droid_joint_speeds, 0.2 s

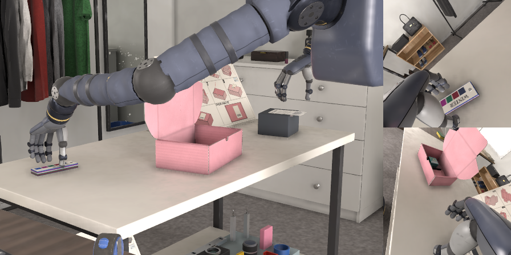R joints 46 62 -53 112 89 -61 -31, 465 -212 151, 0 0 -100, 36 93 0, 67, tips 15 6 125, 21 88 126, 4 88 125, -12 88 122, -28 90 109. L joints 37 50 -32 56 59 -46 -2, 621 533 30, 0 0 -100, -99 -13 0, 59, tips 15 -11 125, 21 -85 126, 4 -85 125, -12 -85 122, -27 -86 109. Torso joints 720. Base. Camera -729 1080 413, 79 -58 -21, -59 -80 0

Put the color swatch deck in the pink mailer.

[0.00, 0.00, 0.00, 0.00, 0.00, 0.00, 0.00, 0.30, 0.000, 0.000, 0.000, 0.000, 0.000, 0.000, 0.000, 0.000, 0.000, 0.000, 0.000, 0.000, 0.000, 0.000, 0.000, -0.02, -0.09, 0.00, -0.17, 0.03, 0.12, -0.12, 0.48, 0.003, -0.024, 0.000, 0.000, 0.008, 0.000, 0.000, 0.005, 0.000, 0.000, 0.000, 0.000, 0.000, 0.000, 0.000, 0.000, 0.000, 0.000, 0.00]
